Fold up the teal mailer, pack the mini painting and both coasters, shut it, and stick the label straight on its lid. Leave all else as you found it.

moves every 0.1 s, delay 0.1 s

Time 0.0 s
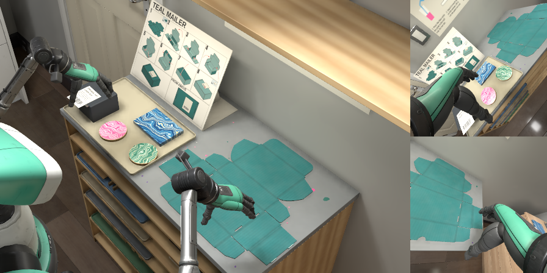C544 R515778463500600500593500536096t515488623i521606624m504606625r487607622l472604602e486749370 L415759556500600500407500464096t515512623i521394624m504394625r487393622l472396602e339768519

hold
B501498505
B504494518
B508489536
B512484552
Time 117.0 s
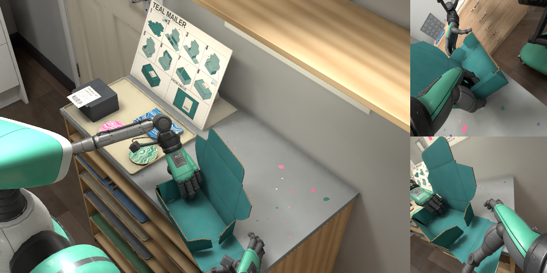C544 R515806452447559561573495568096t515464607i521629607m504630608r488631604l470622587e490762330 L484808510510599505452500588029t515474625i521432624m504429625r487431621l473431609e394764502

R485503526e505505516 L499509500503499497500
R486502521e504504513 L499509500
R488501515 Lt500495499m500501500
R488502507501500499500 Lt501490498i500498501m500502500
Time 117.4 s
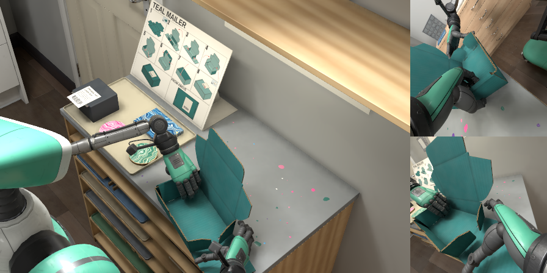C544 R509807462447559561573495568096t515464607i521629607m504630608r488631604l470623586e491765337 L484808510515599508452500588030t515475624i521432624m504428625r488431621l473431609e391765502

R489501501501501498500 Lt502487497i500499501r500501500
R491502500501505498500
R492502504501508499500 Lt501492498
R494502507501510499500i501498502 Lt501494499i500499501
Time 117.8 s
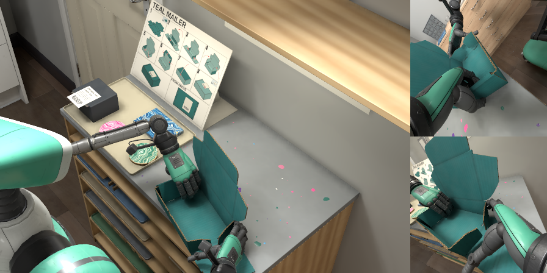C544 R505808463451559564576492565096t515464607i521631605m504630608r488631604l470623586e489767336 L484808510515599507452501588027t515473624i521431624m504430625r488431621l473431609e391765502

R494502508501511499500 Lt501495499i500498501
R495501507500511499500i501497503 Lt501496499m500499500
R495501507500511500500 Lt501497499i500497501
R496501508500510500500 Li500496501
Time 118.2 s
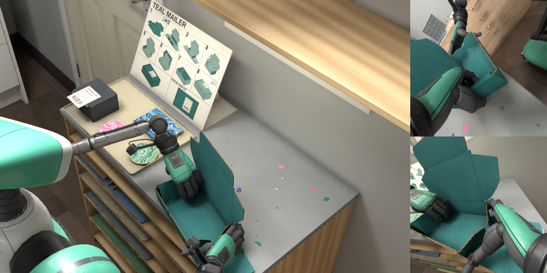C544 R503808466462559571584490553096t515464607i520631606m504630608r488631604l470623586e476777338 L484808510515599507452501588028t515474624i521432624m504429625r488432621l473431609e391765502

R497501507500509500500t500504504i501498502m500496504r500496504l501496505 Lt501496499
R498501505499505501500t501510508i501499500m500490508r500490508l502495506 Lt501491499i500497501m500501500
R500501505t502505505i500498501m500499500r500494505l501498502 Lt502486497i500498501m500502500r500501500
R501500505499501501500t502504502i500497502 Lt503485497
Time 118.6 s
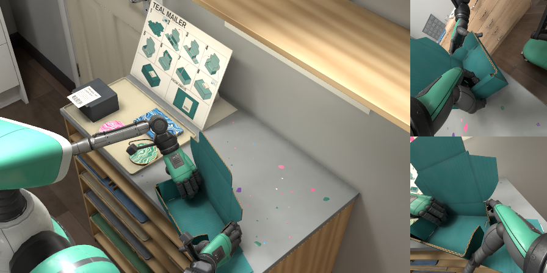C544 R503808467468559574589491545096t512465608i521630607m504625613r488625610l471619591e464784342 L484809510515599508452500588029t514475624i521433624m504429625r488432621l473431609e391765502

R501500505499502502500t503503501i500497502 Lt502489498i500497501
R501500505499502502500t504505503i500496503m500499500r500499501l500499501 Lt502492498i500496501m500499500
R501500505 Lt502494499
R501499505499501501500 Lt502495499i500495502
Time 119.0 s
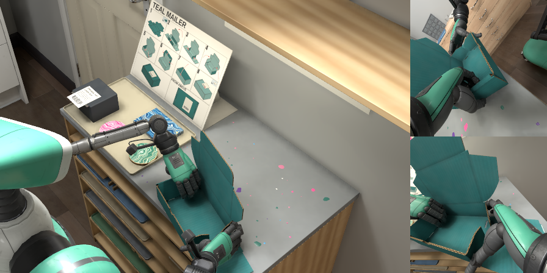C544 R503807468468559574589493544096t510465608i521627609m504627610r488624611l471619590e465784343 L484809510515599508452500588028t514475624i521432624m504430625r488432621l473431609e390765502

R501499505499501502500t505505504 Lt502496499i500496502m500499500
R501499505 Li500495502
Lt502494499
Lt502491499
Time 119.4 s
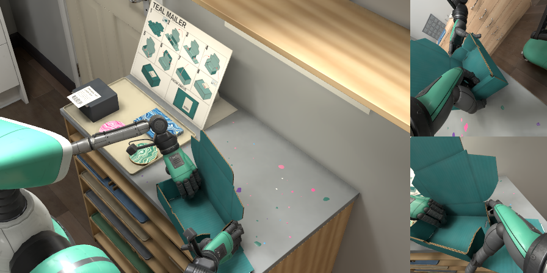C544 R503807468467559573589495545096t509467609i521626609m504626611r488623611l471619591e466784344 L484808510515599508452500588030t514476624i520434624m504429625r488432621l473431609e390765502

Lt502488498i500495502m500501500
Rt507503502 Lt502490498
Lt502492498
Lt502494499m500499500
Lt502495499i501494501
Rt507505504i500498502r500499500 Lt501495499
L499507499500501501500t501496499
L499504500t501493499
Rt507504503i499498501 L499501500t502488498i500496502m500501500
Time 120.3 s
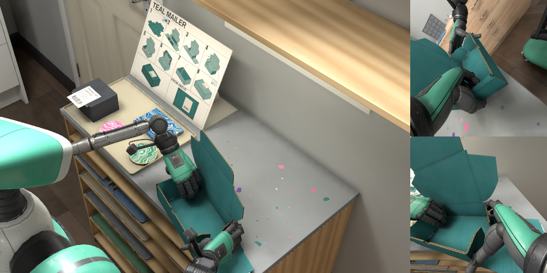C544 R504807468467559573589495545096t509466609i521626610m504626611r488622611l471619591e466784344 L484808510515599508452500588030t514476624i521433624m504429625r488432621l473431609e391765502

L499499500501501500500t503483496i500498501m500502499r500501500
Rt505503503 L500497499501502500500t502486497i500501500
R499499502500501501500 L500496498t502481495i500506499m500503499r500502499
Rt503503502 L500496498t504467488i500514496m500507498r500504499
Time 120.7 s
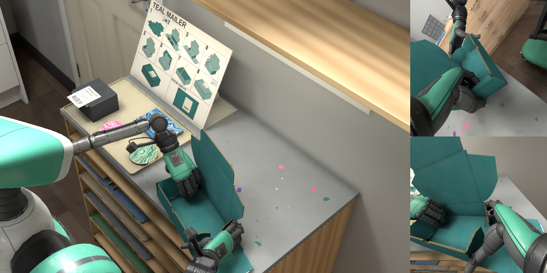C544 R504807469467559573589495545096t512467609i520625610m504626611r488622611l471619591e466784344 L484808511515599508453499588030t514475624i521431625m504430624r488432622l473431609e391765502

Ri501499501 L499498500t506455478i499520493m500510497r500506498
Rt502503501i502499501 L499499500r500504499
L500500497t507462480i500513496m500507499r500503499l500503500
Rt506505504i502497502m500499501r500500501l500499501 L501499496t507467483m500505500r500502500l500504500
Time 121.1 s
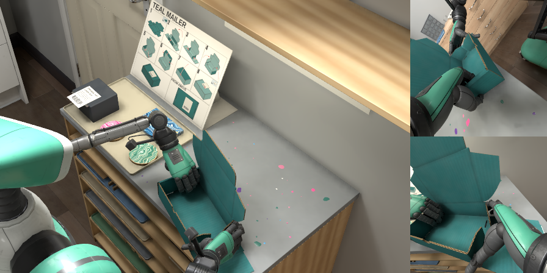C544 R504807468466559573589496544096t509466608i520626610m504626611r488622611l471619591e466784343 L483807513514599509453499588006t513462621i520443621m504439622r488437620l473431609e390764503

L500499496t507467482i500512496m500505499l500505500
L500499497t507465480i499515494m501506498r500502500l500505500
L500500497t507464480i499516494m501507498r500502500l500504500
L500500497
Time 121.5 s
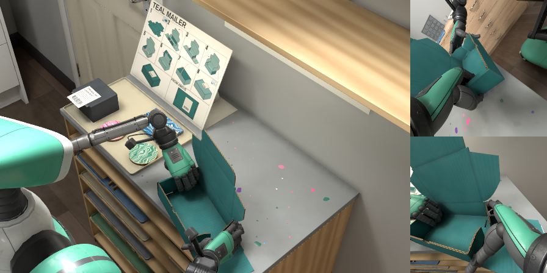C544 R504807468466559573589496544096t509467609i521626610m504625612r488622612l471618591e466784344 L483806513514599509453499588004t514461622i520443622m504442622r488439620l473436609e390764503

R499500503 L500500497r500502500
Lm500507497r500502500
hold
hold
L500503497m500507496r500503499
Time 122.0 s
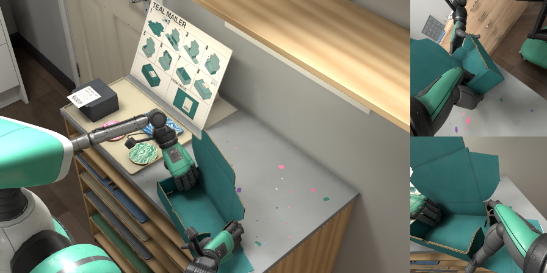C544 R504807469466559573590496544096t510467609i521626610m504625612r488622612l471618592e466784344 L483806514514599509453499588003t514461622i521443623m504442623r488441620l473438609e390764503

L500505497
L500507497
L500507497
L500508497
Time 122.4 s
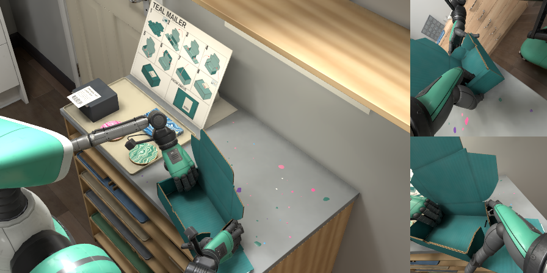C544 R504807469466559573589496544096t510467609i522626610m504625612r488622612l471618592e466784344 L483808514514599508454499589003t514461623i521443623m504442622r488442620l473438609e390764503

Ri499498501 L501508497
Rt504504502 L500509497
L500511497
hold
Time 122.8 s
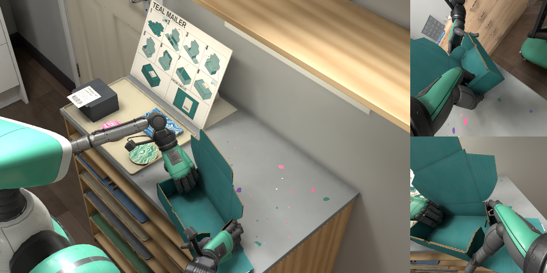C544 R503807469467559573589496544096t510467609i521626610m504625612r488622612l471618592e466784344 L483809513515599508453500589003t514462623i521444623m504443622r488442620l473438609e390764503

Ri501498502 L500510498t507462478m500505499r500503500
L500506498
L500501498
L500500497m500505497r501504499
hold
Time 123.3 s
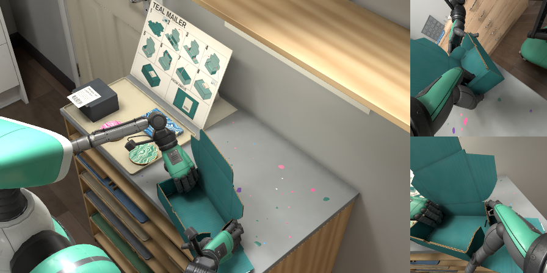C544 R504807469466559573589496544096t510467609i521626611m504625612r488622612l471618592e466784344 L483809514514599508454499589003t514461623i521443623m504442623r487442621l473438609e390764503

hold
hold
R499498502t502502502i500499501 L501501497
R499497502t499500500i500500501 L501502498
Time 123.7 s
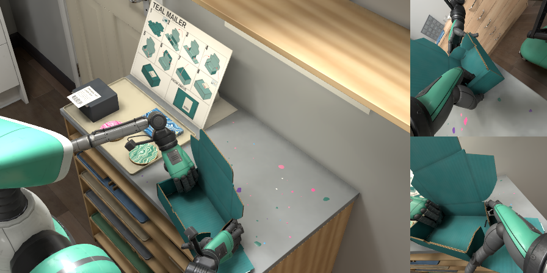C544 R504807469466559573589496545096t510467609i521626611m504625612r488622612l471618592e466784344 L482809514514599509454499589003t514461623i521443623m504442623r488442621l473438609e390764503

R500496501t500499499i500501499m500501499r500501499l500501499
R501496499t501498498i500501498m500502498r500502498l499502498 L500502499
R504496492i501502497m500503497r500503498l499503497 L499502499
R508494482t507501501i500495504m500499502r500496503l501499502 L499503500
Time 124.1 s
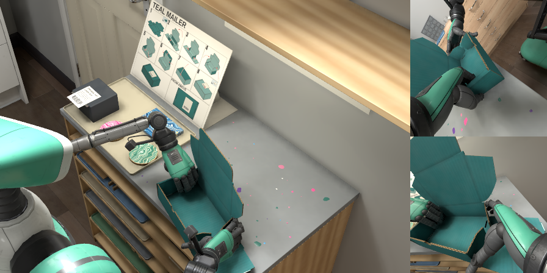C544 R504805469467559574590496544096t508465607i521627609m504626610r488623611l471619590e466784344 L483809514515599508454500589003t514461623i521443623m504442623r488442621l473438609e390764503

R512490470t506500501i500489509m500492508r500490507l501493507
R513485464i500488509m500490509r500487509l501490509 Lt506464479m501507497
R512481466498498497500i500487509m500488509r500487508l501488509
R509480472497496493500i500487508m500488508r500487504l501489507
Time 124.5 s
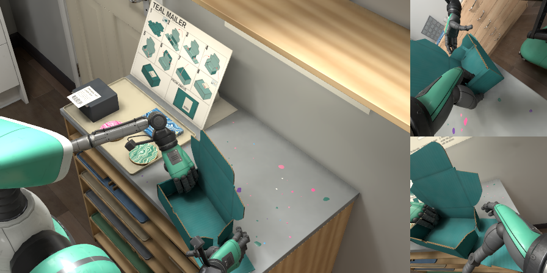C544 R509801456467559574590496544096t515465608i521617617m504619618r488613618l471612597e468779334 L483809514515599508454500589003t514460623i521442623m504442623r488442621l473438609e390764503

R506481482495493489500i500488507m500488507r500486502l500491506
R504483490494491486500i500486504m500487504r500489500l500492505
R504483495493489484500i500487502m500487502r500488500
R503484495493489484500m500488500r500488500l500494503
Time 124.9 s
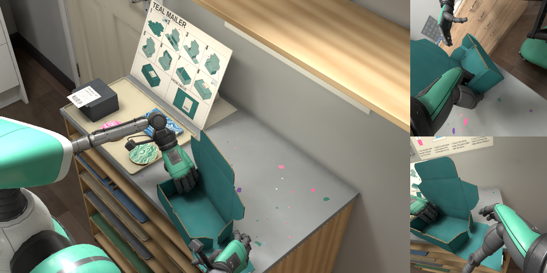C544 R511794449471570566583484553096t515465608i521601625m504604625r488597621l472600605e476769325 L483809514515599508454500589003t514460623i521442623m504442623r488442621l473438609e390764503

R503484494493490484500i500490500m500488500r500487500l500492503
R503484494493490484500i500488500m500488500r500488500l500490503
R502484494493490485500t500499499i500488500m500488500r500489500l501491502
R501484495492490485500i500488500m500488500r500495500l500492501
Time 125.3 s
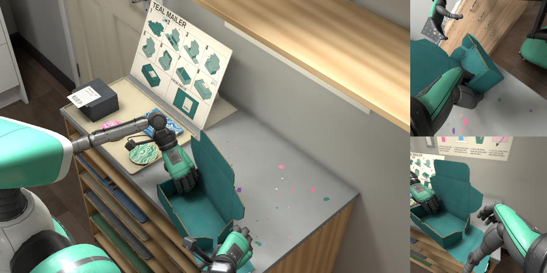C544 R513788446480581554569473567096t515465608i521587625m504589625r488582621l472590609e484760322 L483809514515599508454500589003t514460623i521442623m504442623r488442621l473438609e390764503

R498485500492491485500t500501500i499500500m499500500r500501500
R492487508491493487500t500514508i500492499m500497499r500501500l500495500
R480491522489496490500t500502501i500497500m500497500r500498500l500498500
R470494535487499491500t500504505i500495500l500496500
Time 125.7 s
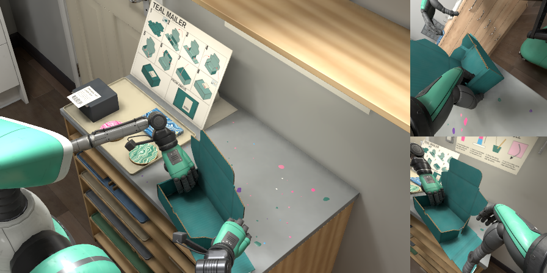C544 R511782447491590542555469577095t515470611i521579625m504583625r488580621l472582609e490754323 L483809514515599508454499589003t514460623i521442623m504442623r488442621l473438609e390764503

R464494542486500492500t500504504m500496500
R464494543486501492500m500497500
R465495540487502493500t500506504
R467497535489503493500t500510505
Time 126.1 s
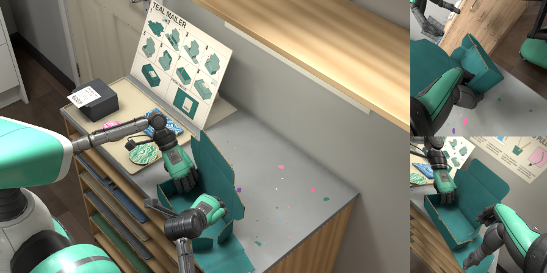C544 R497781463502597524553479582086t515476616i521576625m504577625r488577621l472579609e493769348 L483809514515599508454500589003t514460623i521442623m504442623r488442621l473438609e390764503

R472500526494505494500t500511506 Lt506465480r500505498
R477504518500507495500t500510505
R480506514503509496500t500509504e489509520
R480506513504509497500t500511503
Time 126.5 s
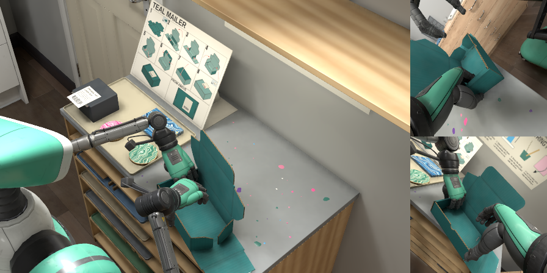C544 R487781473511598518558479579075t515486622i521576625m504576625r488577621l472579609e491774369 L483809514515599508454500589003t514460623i521442623m504442623r488442621l473438609e390764503

R480505513504509497500t500511502
R480506513503509496500t500510500
R480506513503509496500t500510500
R481506513504508496500t500510500
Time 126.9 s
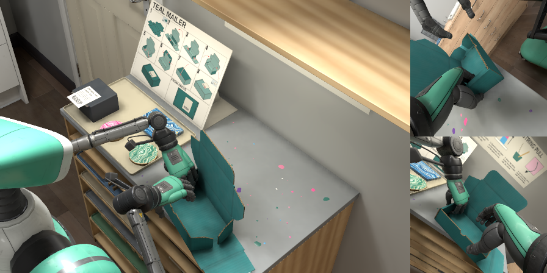C544 R479783478519596521566472570062t515500625i521576625m504576625r488577621l472579609e485778377 L483809514515599508454500589003t514460623i521442623m504442623r488442621l473438609e390764503

R481506513504508496500t500512500
R481506513504509496500t500511500
R480505513504509496500t500503500i500498500m500499500
R480505514503509496500t501520497i500489498m500494499e483501522
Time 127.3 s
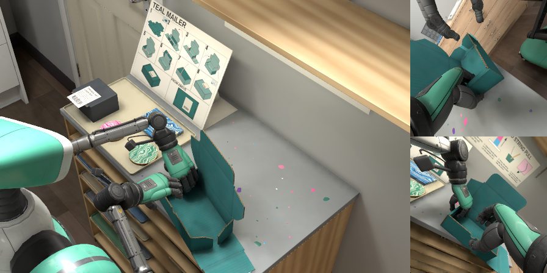C544 R471786483526594523573465559048t515513625i521576625m504576625r488577621l472579609e478780385 L483809514515599508454499589003t514460623i521442623m504442623r488442621l473438609e390764503

R481506514503508497500t500502500i500501500m500500501e484500522
R483506513503508497500t500507499i500499500m500499500
R489506513502505498500t499495501i500507501m500503500
R495505513501502499500
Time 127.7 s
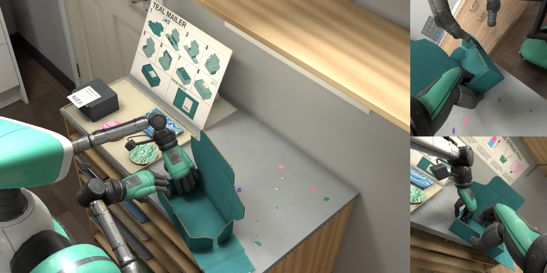C544 R464788489534591524577459549039t515520624i521573625m504574625r488577621l472579609e471781394 L483809514515599508454500589003t514460623i521442623m504442623r488442621l473438609e390765503

R499505513
R500505513t500499500
R501505513e500495509
R501506513e503493510
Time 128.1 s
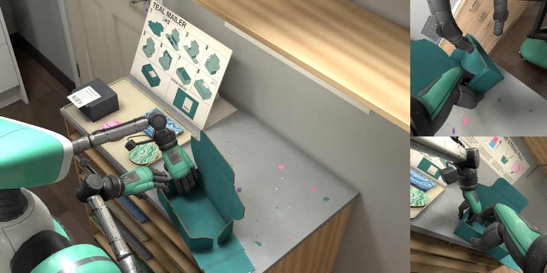C544 R463790494534591524577458548043t515518625i521576625m504576625r488577621l472579609e468780398 L483809514515599508454500589003t514460623i521442623m504442623r488442621l473438609e390764503

R501506513e504492510
R500506512e503493510
R501505510e504493508
R502505508e505494506
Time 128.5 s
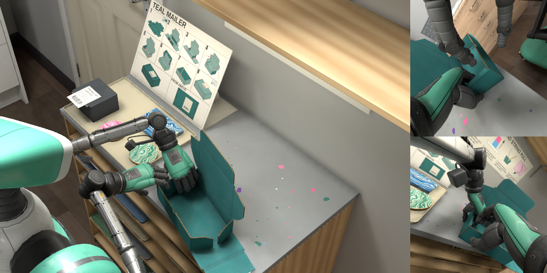C544 R463793499534591524577458548043t515518624i521576625m504576625r488577621l472579609e469777402 L483809514515599508454500589003t514460623i521442623m504442623r488442621l473438609e390764503

R503505507e506494506 Lt506466480i499517492r501506497
R503505506e505495505
R503503504e504497503
hold
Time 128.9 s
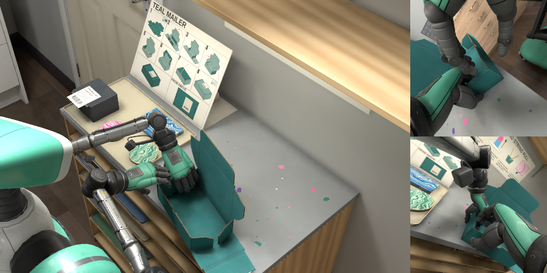C544 R464795502534591524577458548043t515518624i521576625m504576625r488577621l472579609e471775404 L482809513515599508454499589003t514460623i519442623m504442623r488442621l473438609e390764503

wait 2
R501501499 Lt505469483i502515494r500505498
R501502499e505497500 Lt504476489i502511496m500504498r500504499
R502503499e506496500 Lt503481492i502508497m500503499r500503499
R502502499 Lt502485494i500506498m500502499
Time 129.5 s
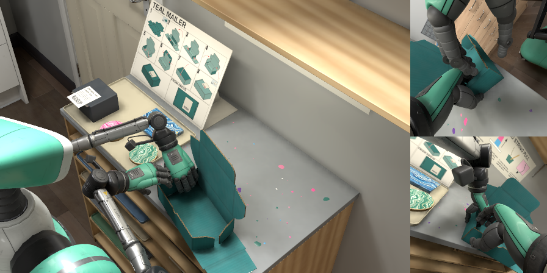C544 R465795502534591524577458548043t515518624i521576625m504576625r488577621l472579609e472774405 L483809514515599508454499589003t514460623i521442623m504442623r488442621l473438609e390764503

R501504499 Lt501487495i500505498m500501499
R500506499 Lt501489496i500504499r500502499
R500507500 Lt501490497i500503500m500501500
R500507500 Lt501491497m500501500
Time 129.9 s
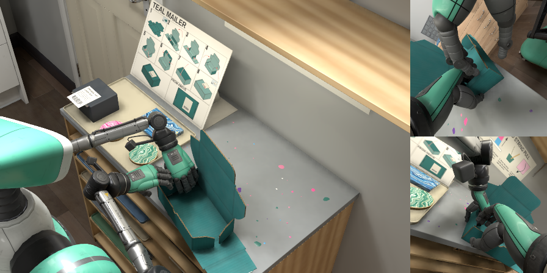C544 R465797501534591524577458548043t515518624i521576625m504576625r488577621l472579609e473774404 L483809514515599508454499589005t514461623i521442623m504441623r487442621l473438609e390764503

R500508500 Lt501490497m500502500l500502500
R500510500i501499500 Li500504499
R501511501i501497500
R502512501 Ll500501500
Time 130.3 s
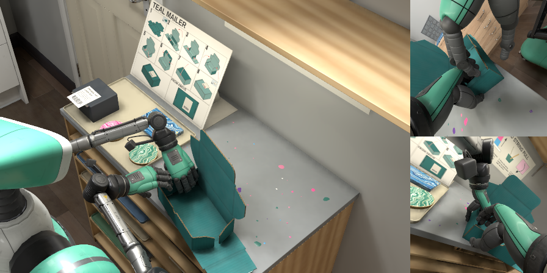C544 R465798501535590525577457548045t515518624i520579625m504576625r488577621l472579609e472774404 L483808513515599508454499589005t514462624i521442624m504441623r487442621l473440609e390764503

R503512501i501495500
Ri501494500 Lt501490497r501501500
Ri501493500
Ri501492501
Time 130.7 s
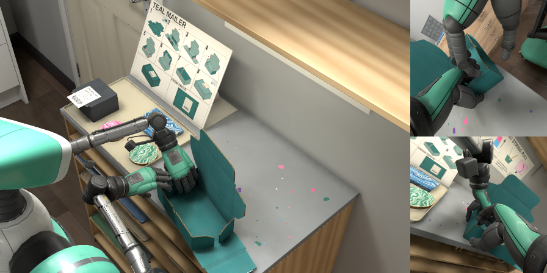C544 R465798501536590526576456547045t515518624i520580625m504576625r488577621l472579609e472774403 L483808513515599509454499589005t514462624i521442624m504441624r487442621l473441609e391764503

Lm500502499
Ri501491501
Ri501491500
R503512501i502490500
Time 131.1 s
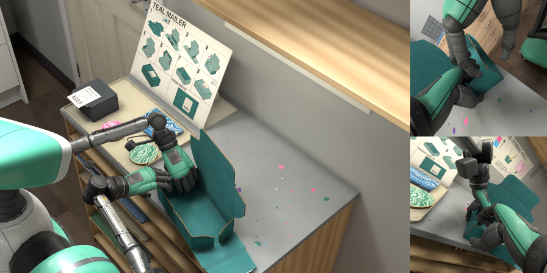C544 R465798501536589527576455547045t515518624i521579626m504576625r488577621l472579609e472774403 L483808513515599509454499589005t514462624i521442624m504441623r488442621l473441609e390764503

R503513501
R503515501i501489499
R503517501
R503518501
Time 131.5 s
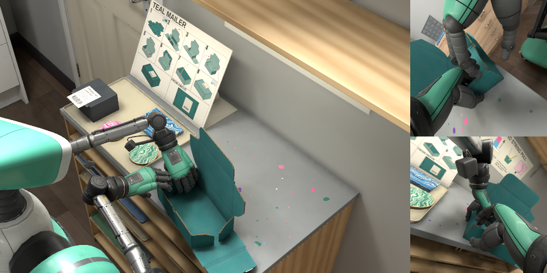C544 R465798501536589527576455547044t515518624i522579626m504576625r488577621l472579609e472774403 L483808513515599509454499589005t514462624i521442624m504442623r488442621l473441609e390764503

Ri500488499
Ri500487499
hold
Ri500485498
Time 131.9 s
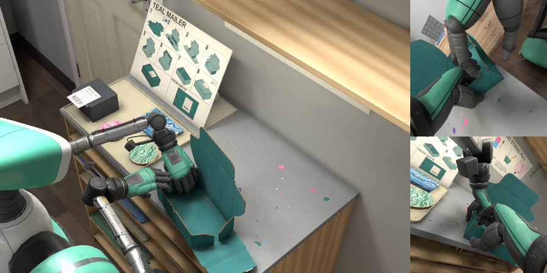C544 R465799501537589528576454546045t515518624i521580626m504576625r488577621l472579609e472775403 L483808513515598509454499589005t514462624i521442624m504442623r488442621l473441609e390764503

hold
Ri500484498
Lt501490497l500501500
R503518500i500483498 Lt501492498i500502500m500501500r499501500
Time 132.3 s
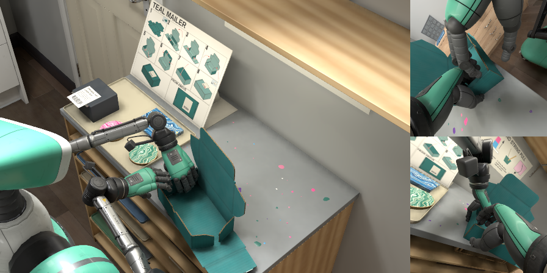C544 R465799501537589528576454546045t515518624i521579625m504576625r488577621l472579609e472775403 L483808513515598509454499589005t514462624i521442624m504442623r488442621l473441609e390764503

R503519500 Lt501493498i500501500
R503520499i501482498 Lt501494498
R503521499 Li500500501m501500500
Ri501481498 Lt501495498
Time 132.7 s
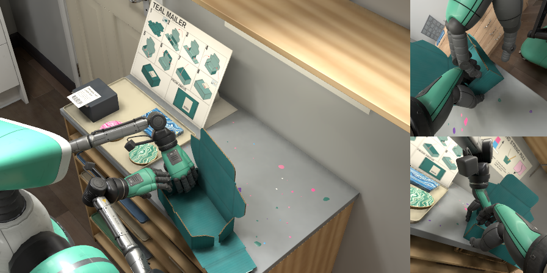C544 R465799501537589528576454546045t515518624i521579625m504576625r488577621l472579609e472775403 L482808513515598509454499589006t514463624i521442624m504441624r487442621l473442609e390764503

Ri500480497 Li500499500
Ri499479497 Lt502495499i500499500m499499501
Ri499478497
hold
